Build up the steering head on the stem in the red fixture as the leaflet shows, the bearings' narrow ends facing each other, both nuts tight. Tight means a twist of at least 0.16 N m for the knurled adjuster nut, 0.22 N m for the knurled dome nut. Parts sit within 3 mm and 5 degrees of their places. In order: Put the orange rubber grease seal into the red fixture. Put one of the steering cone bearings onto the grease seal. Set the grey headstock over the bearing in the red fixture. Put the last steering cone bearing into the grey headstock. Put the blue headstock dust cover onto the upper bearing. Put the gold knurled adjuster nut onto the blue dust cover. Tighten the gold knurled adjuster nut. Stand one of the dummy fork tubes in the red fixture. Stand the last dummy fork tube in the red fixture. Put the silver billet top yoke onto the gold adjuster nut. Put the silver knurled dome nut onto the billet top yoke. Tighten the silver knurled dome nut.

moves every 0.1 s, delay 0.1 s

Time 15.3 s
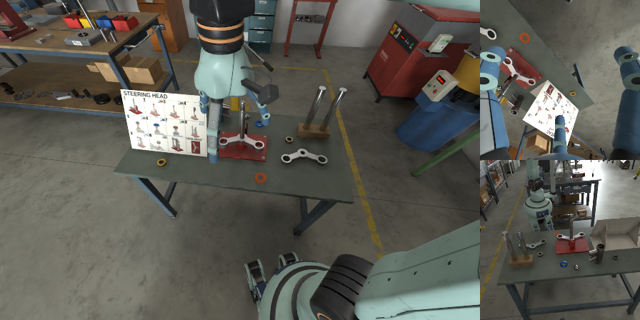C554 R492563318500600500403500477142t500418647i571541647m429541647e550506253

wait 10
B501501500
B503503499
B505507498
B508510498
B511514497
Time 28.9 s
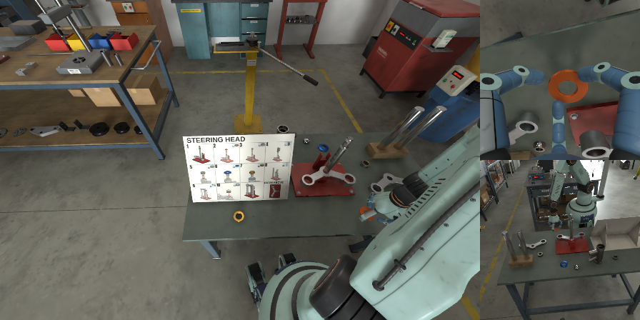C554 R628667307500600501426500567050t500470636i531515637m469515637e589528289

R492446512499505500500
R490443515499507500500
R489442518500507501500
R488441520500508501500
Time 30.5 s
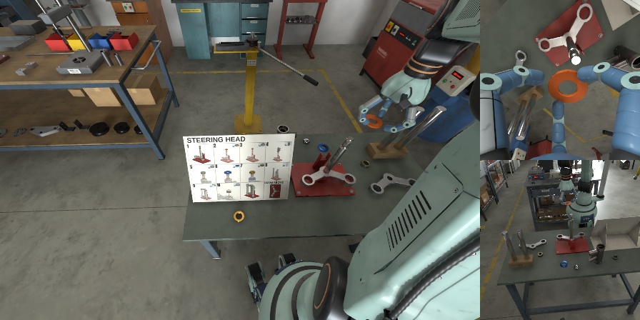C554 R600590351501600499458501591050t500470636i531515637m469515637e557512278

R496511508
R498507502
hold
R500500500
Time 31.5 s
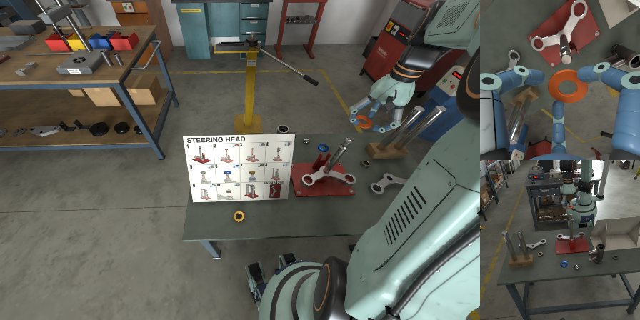C554 R598597353500600500457500590050t500470636i531515637m469515637e557513279

R495530495
R497528497
R499523499
R500521500
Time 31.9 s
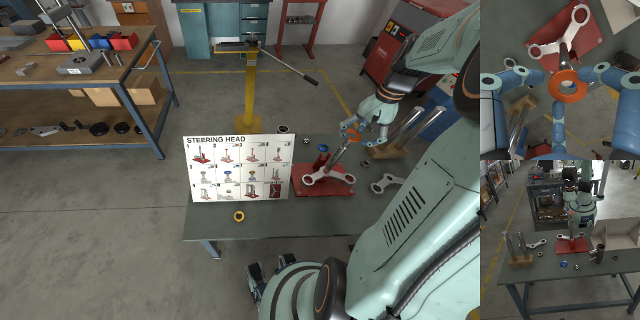C554 R596609351500600500457500590050t500470636i531515637m469515637e558514281

R500521500501500500500
R500523499503501501500
R500524499507500503500
R500521499513500506500
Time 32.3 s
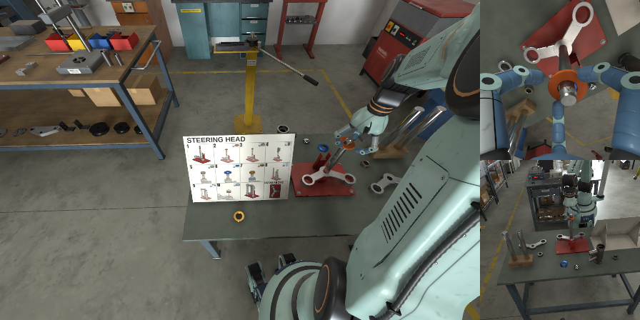C554 R596619351499600503458497591050t500470636i531515637m469515637e559515282

R501517498517500509500
R501512497518500509500t500501499i491498496m509498496
R501511497517500508500m509498495
R501510498515500507500t500501499
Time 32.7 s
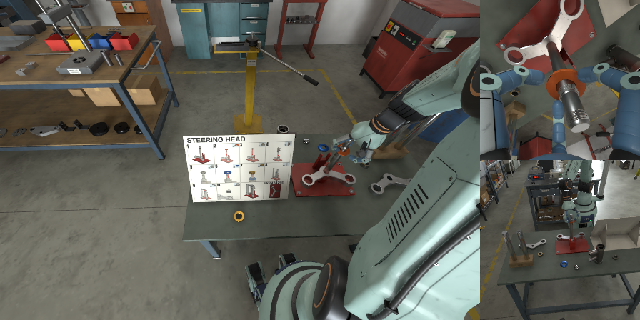C554 R596625351487596526460471587049t500470636i530515636m469515637e561513279

R501510498514500506500i492497496
R501511498513500506500
R500514499512500506500
R501524499508500504500
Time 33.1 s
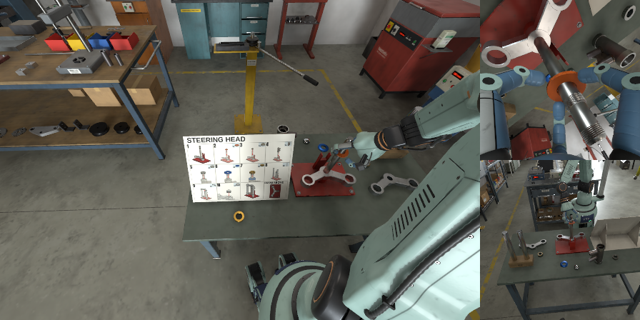C554 R596629351480588543463453580049t500471635i530516636m469516635e564514279

R501533499
R500536500t500497499i501502499m497502500
R499537501501500500500
R500538500
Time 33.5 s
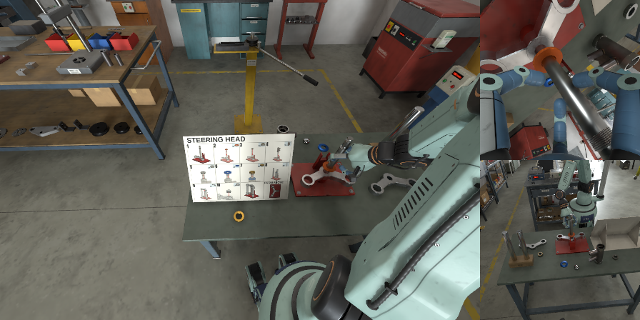C554 R596642351477584549464446576039t500471635i523513633m477513632e571519287

R500537499t500499499
R500530500
R500524500t500500499
R500519500
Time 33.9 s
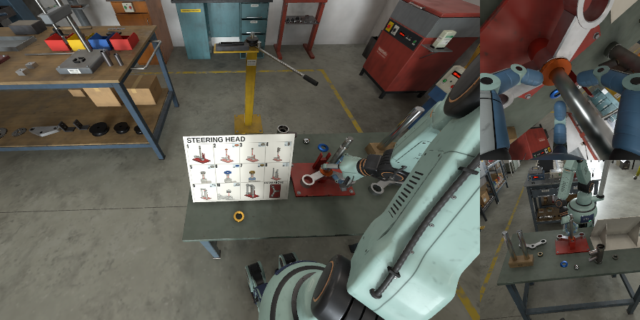C554 R596657351477584549465445576048t500468633i527516633m473516633e579527296

R500513500
R500506500
hold
hold
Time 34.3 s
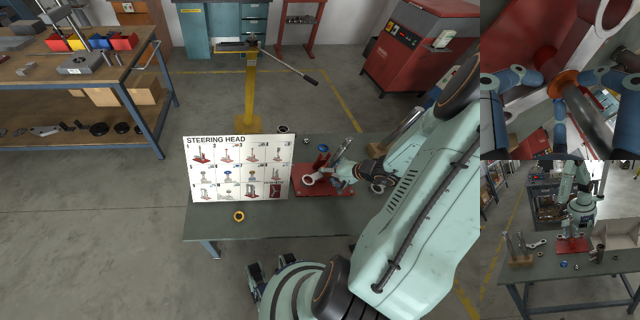C554 R596663351477584549464445576048t500468633i527516633m473516633e582531299

R500500500
Rt500498502i506503507m494503507
R500499500t500495507i507503508m494503508
R500498500t500493507
R500498500t500495505i502501502
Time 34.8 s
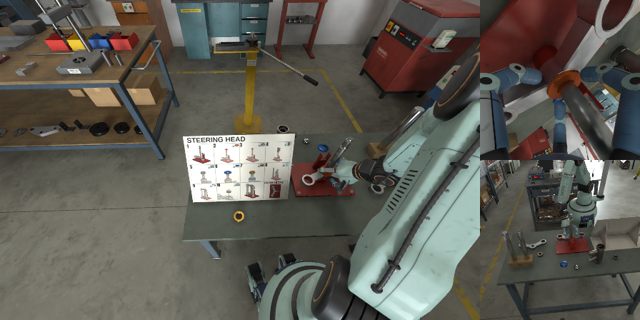C554 R596663351477584550464445576058t500465637i533519640m467519639e582531299

R500497500t500497503
R500495500t500499501
R500491500
R500484500
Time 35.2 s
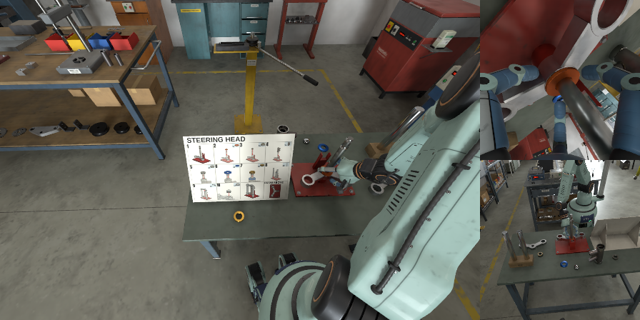C554 R596661351477584549464445576062t500461641i534519641m467519641e581530298

R500478500
R500480500
R500486500
hold
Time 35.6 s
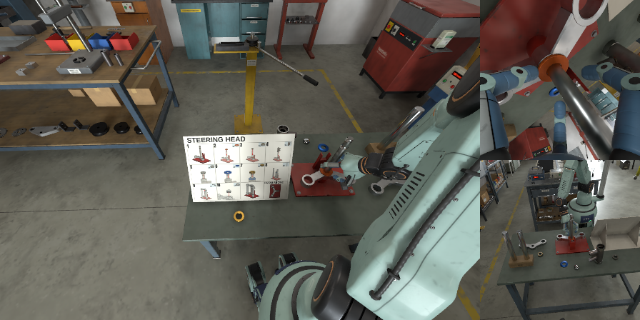C553 R596653351477584550465445576062t500461641i534519641m467519641e578525294

R500498500
hold
R500500500
Rm499500500
Rt500494503i505503503m495503503
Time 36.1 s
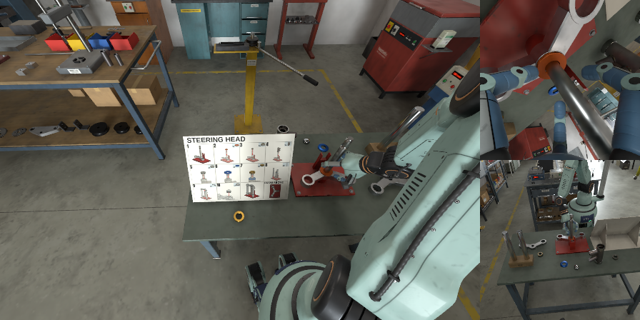C554 R596652351477584550465445576062t500461641i534519641m466519641e577524293

Rt500480507i517510507m483510507
Rt500468507i529517507m471517507
Rt500468503i529517503m470517503
Rt500479500i521512499m478513499
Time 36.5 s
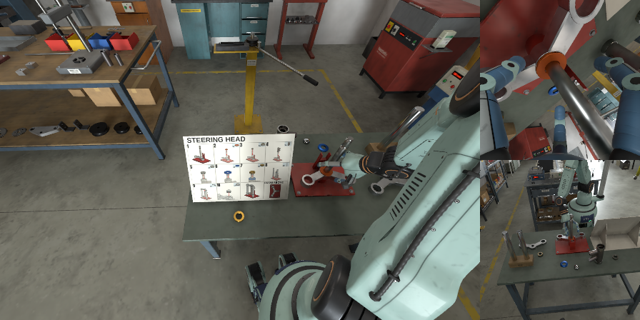C554 R596652351477584550465445576112t500435649i555532649m445532649e577524293

Rt500489498i511506498
Rt500494499
Rt500497499
hold
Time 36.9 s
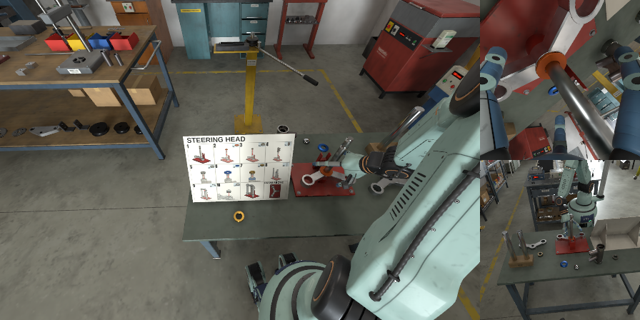C554 R596652351477584550465445576142t500418647i571541647m429541647e577524293

R500499500t500506500i495497500m505497500
R502496498t500513500i490494500m511494500
R505492495i490494500
R512489489t500509499i491495499m509495499
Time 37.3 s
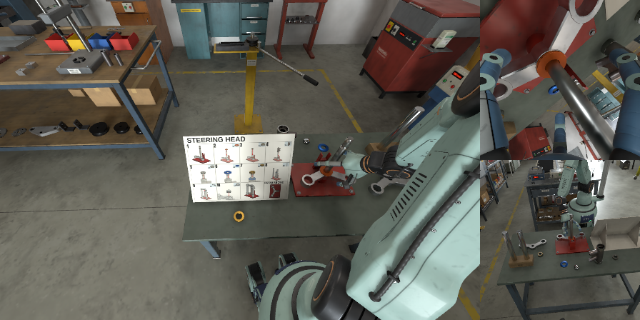C554 R597650350477584550464445576126t500429647i562535647m438536647e576523291

R519489483t500506500i490495500m509495500
R527490478t500505500i490495500m510494500
R534491476499501500500t500505500i489494500m510494500
R538493478496503501500t500506500i490494500m510494500
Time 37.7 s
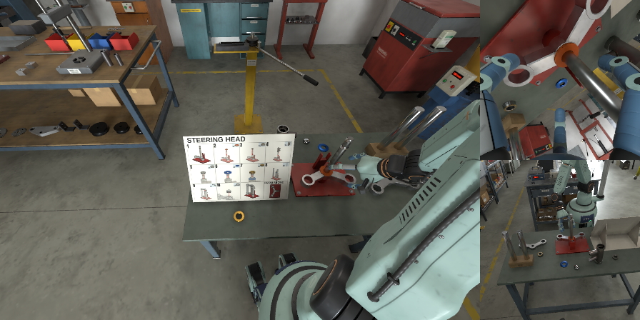C553 R608646341477584550465446576104t500437647i550529647m449529647e580521286

R540494480493507502500t500507500i490494500m510494500
R543497485490510502500t500508500i490494500m510494500
R544499491488512501500t500509500i490494500m510494500
R543503500487514501500t500509500i491495500m509495500
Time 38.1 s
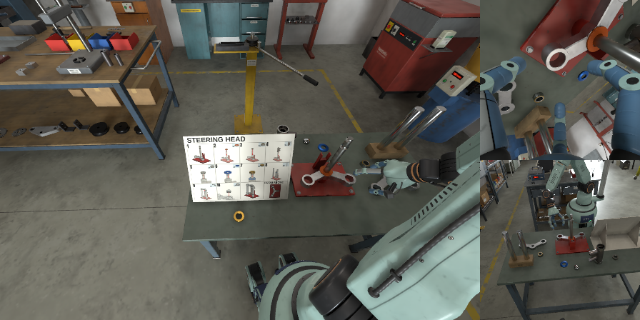C553 R624644334480588542475453585083t500444647i540523647m459523647e585522283

R541505507487515501500t500509500i496497500m505497500
R537508515487516500500t500511500i497498500m504498500
R532510521487516499500t500501500
R527511525488516499500t500503499i493496498m507496498
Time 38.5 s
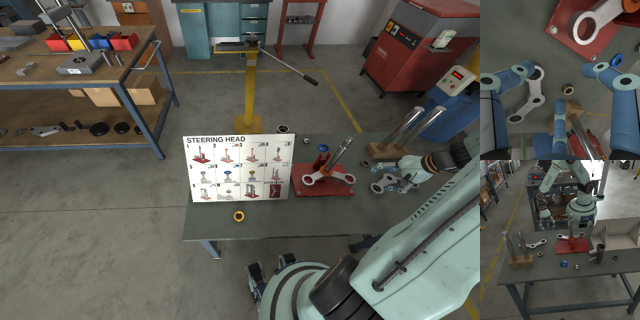C553 R642647337486595528496471596065t500456647i534519647m466520647e592528287

R522512528489515498500t500505500i499500500m501500500
R520514532489516497500t500505499i497498499m503498499
R517516535489516497500t500504500i502502501m497501501
R515518538490515497500t500502500
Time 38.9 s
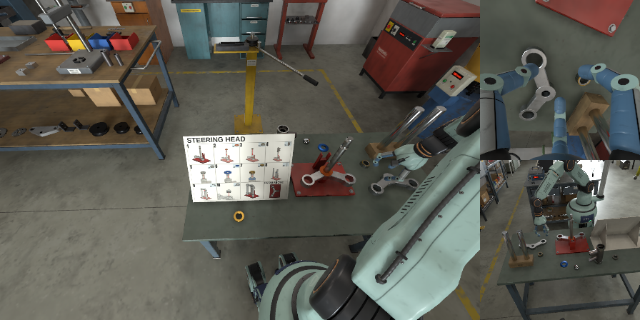C553 R652652350493599514518488598058t500460646i531518646m470518646e598539297

R513519538491514496500
R509519535493512496500m499501500
R506517530495509497500i501500500
R504516523498505498500
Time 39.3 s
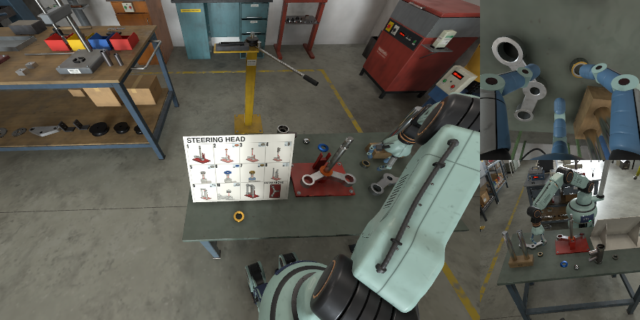C554 R657660364499600501536499593060t500462646i532519647m467519647e601557309

R503514517499502499500
R501511511
R500508506
R500504502
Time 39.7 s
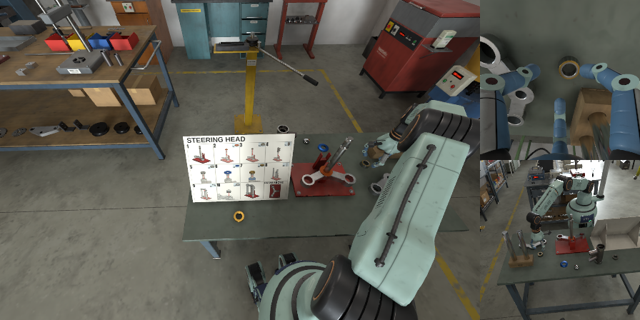C554 R658666371500600499539501592060t500462646i533519647m467519647e603569314

hold
hold
R500512500501501500500
R499523500
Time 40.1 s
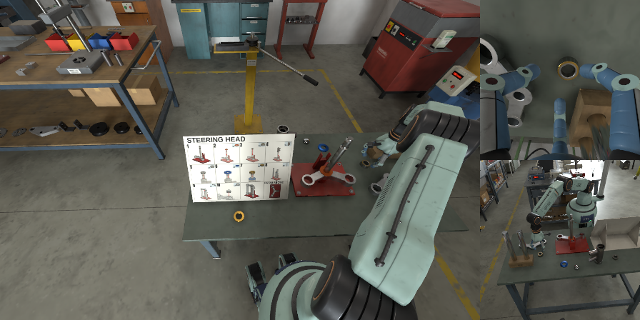C553 R658668371500600500540500592060t500462646i533519647m467519647e603570314

R499525500
R499522500
R500518500
R500514500t500506500i495497500m505497500
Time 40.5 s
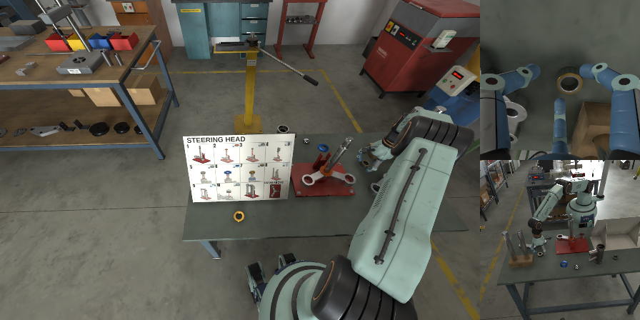C554 R658677371500600500540500592060t500462646i533519647m467519647e604574315

R500508500501499500500t500512500i489494500m511494500
Rt500512500i489494500
R500500500500499500500t500502500i497498499m503498499
Rt500501499i494497497m506497497
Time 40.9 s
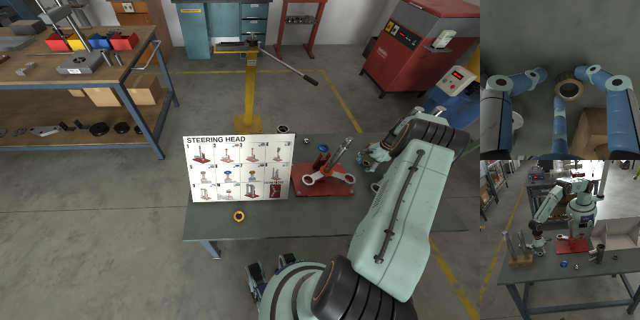C553 R658680372500600501539499592043t500473646i527515648m473515647e605576316

Rt500504497i489494495m511494495
Rt500507497i487493495m513494495
R500499500500499500500
Rt500502499
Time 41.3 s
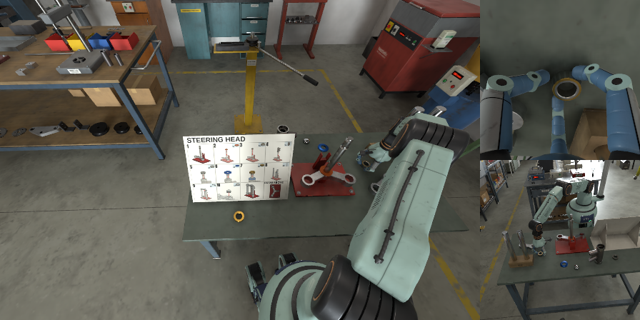C554 R658680371500600501538500592037t500478644i526511646m474511645e605577316

hold
R500500500500499500500
hold
hold
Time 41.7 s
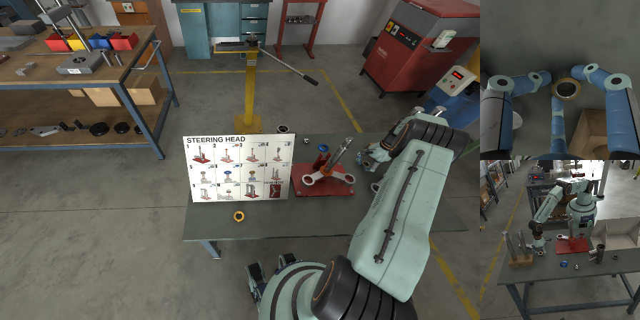C554 R658680371500600500537500593036t500478643i526510646m474511645e605577316

hold
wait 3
R499487499500499500500
R498472499500498500500
R493457498500496500500
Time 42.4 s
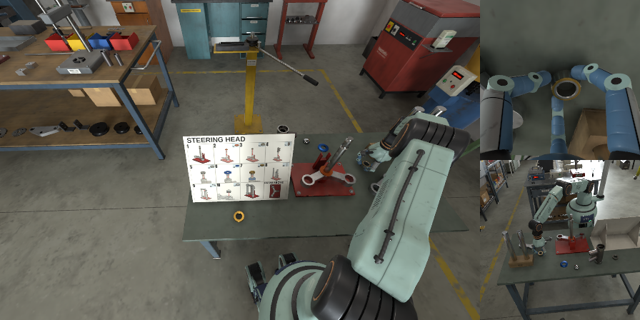C554 R657676371500600501536500593036t500478643i526510646m474511645e604572315

R488448496500494500500
R483443494500492500500
R480441493499491500500
R478442492499490500500
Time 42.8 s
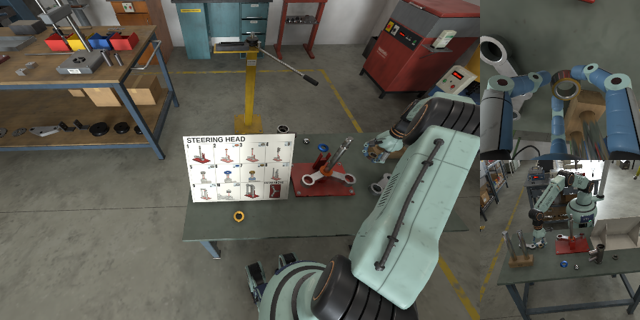C554 R652654369500600501527499596036t500478643i526510646m474511645e596553310

R476442492499489500500
R474444492499489500500
R472444491499488501500
R470447490499488501500
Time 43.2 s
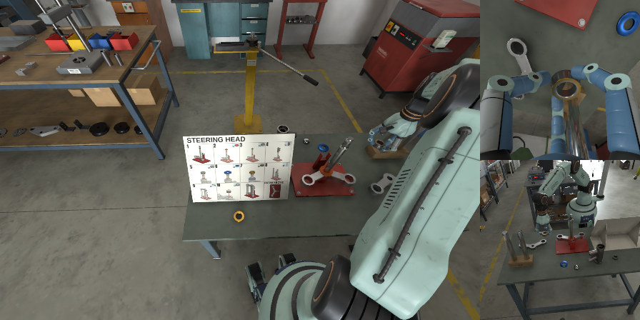C554 R641629366501600501511499599036t500478643i526510646m474511645e585536303

R469448490500489501500
R467449489500489501500
R465451488499489500500
R462454488499489500500
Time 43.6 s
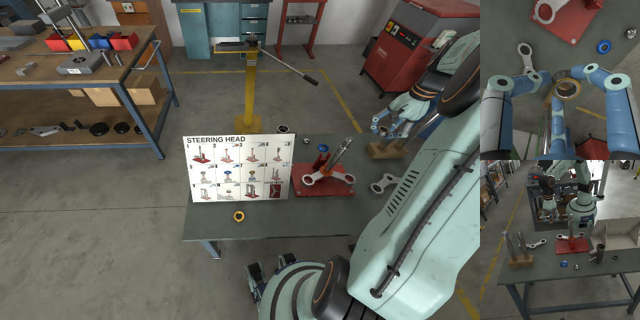C554 R629610362500600501496499600036t500478643i526510646m474511645e576526295

R458456487499490501500
R455463485499492501500
R453472484499493501500
R458487486499495500500
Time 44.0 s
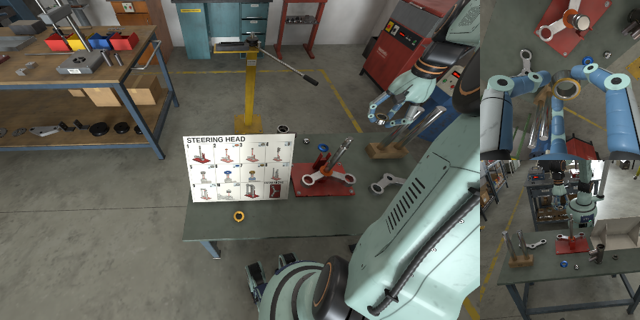C554 R611591356501600501482499598036t500478643i526510646m474511645e564516284

R467500489
R479508494500499501500
R491509498
R498506499
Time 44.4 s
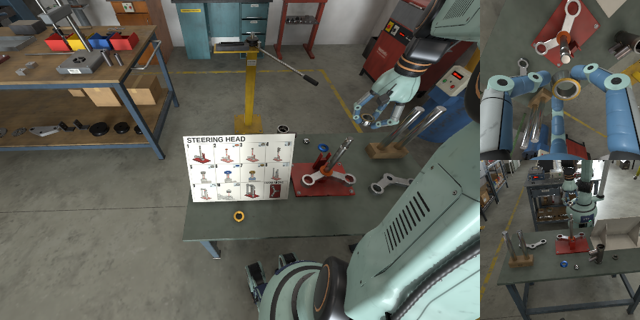C553 R597590351501600501477500597036t500478643i526510646m474510645e556511276

hold
hold
hold
hold
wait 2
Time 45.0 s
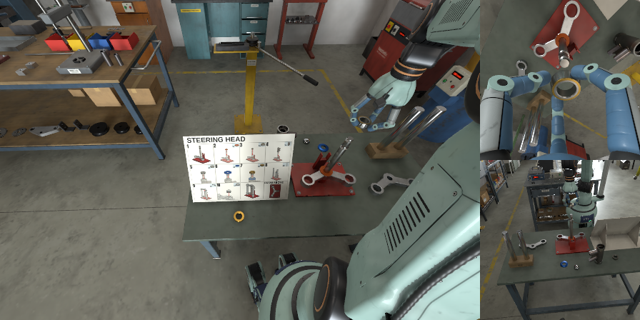C554 R596591351500600501477500597036t500478643i526510646m474510645e556511276

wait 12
R498512499499500500500
R497524498
R498529499
R498530499
